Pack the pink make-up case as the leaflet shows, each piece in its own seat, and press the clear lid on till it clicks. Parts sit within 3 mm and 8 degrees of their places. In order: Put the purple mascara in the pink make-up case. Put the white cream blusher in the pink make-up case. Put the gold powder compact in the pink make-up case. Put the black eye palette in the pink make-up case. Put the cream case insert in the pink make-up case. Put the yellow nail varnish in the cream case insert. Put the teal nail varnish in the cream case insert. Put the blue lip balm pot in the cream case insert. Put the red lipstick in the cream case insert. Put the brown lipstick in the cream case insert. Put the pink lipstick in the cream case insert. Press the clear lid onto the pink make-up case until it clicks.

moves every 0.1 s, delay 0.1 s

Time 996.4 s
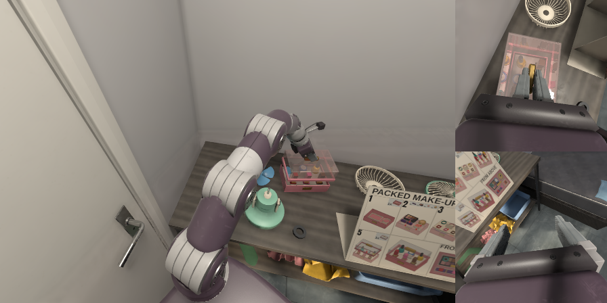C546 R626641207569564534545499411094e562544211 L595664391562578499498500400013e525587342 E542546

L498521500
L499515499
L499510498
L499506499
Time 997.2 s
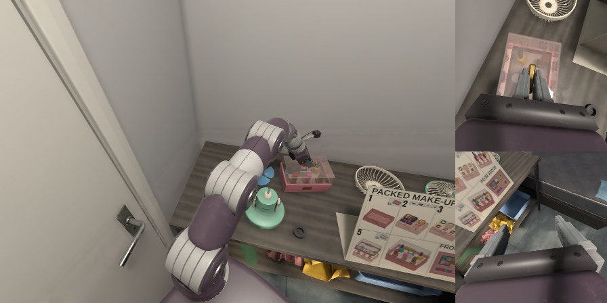C546 R626641207569564534545499411094e562544212 L596671392563578499498501400013e526592344 E542546

hold
hold
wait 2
L499509500
L499510499
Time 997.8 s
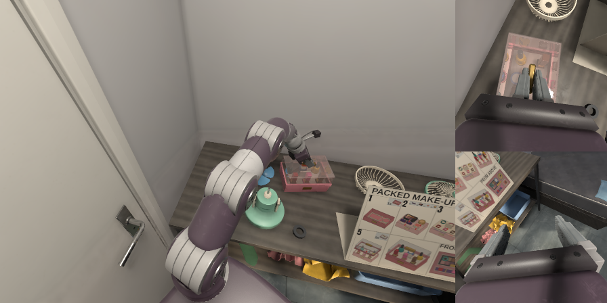C546 R626641207569564534545499411094e562544212 L595671392563578499498501400013e526592344 E542546

hold
hold
L499506500
L499501500
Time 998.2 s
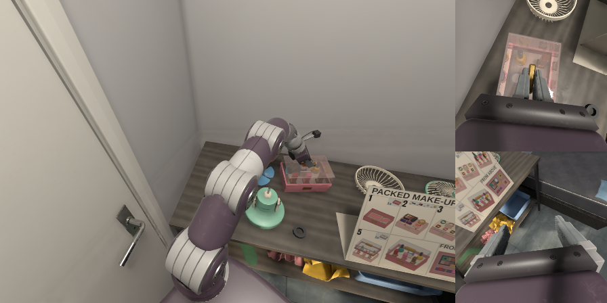C546 R626641207569564534545500411094e562544212 L596671392563577500498501400013e526592344 E542546

L499497500
L499494499
L499493499
hold
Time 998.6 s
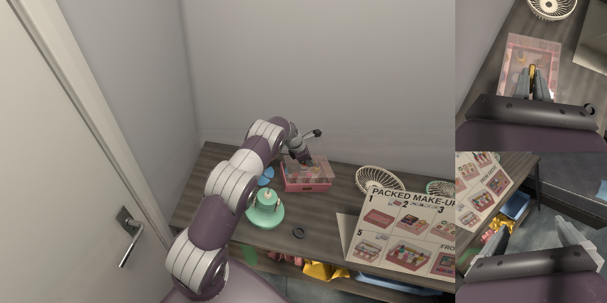C547 R626641207569564534545499411094e561544211 L595670391562578499498500400013e526590343 E542546

hold
hold
hold
L502498502498500501500
L504497504496500502500
